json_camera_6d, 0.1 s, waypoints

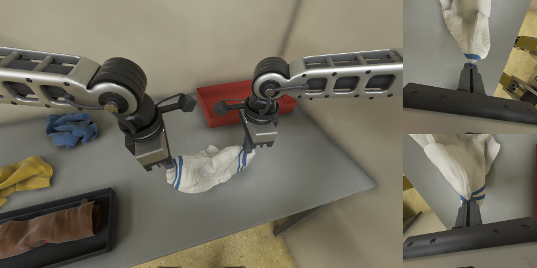R 126 38 468, 0 66 75, -12 -75 65, 3. L -76 65 395, 16 61 77, 27 72 -63, 2. Base. Head 0 49. Camera 485, 0 -66 -75
{"right": {"position": [0.126, 0.038, 0.468], "rotation": [-0.993, 0.091, -0.075, -0.118, -0.749, 0.653], "gripper": 0.003}, "left": {"position": [-0.076, 0.065, 0.395], "rotation": [0.948, -0.314, 0.050, 0.273, 0.723, -0.634], "gripper": 0.002}, "base": [0.000, 0.000, 0.000], "head": [-0.001, 0.850]}

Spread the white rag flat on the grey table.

{"right": {"position": [0.103, -0.018, 0.436], "rotation": [-0.994, 0.083, -0.067, -0.107, -0.748, 0.655], "gripper": 0.000}, "left": {"position": [-0.123, 0.029, 0.375], "rotation": [0.962, -0.255, 0.101, 0.261, 0.736, -0.625], "gripper": 0.000}, "base": [0.000, 0.000, 0.000], "head": [-0.001, 0.853]}
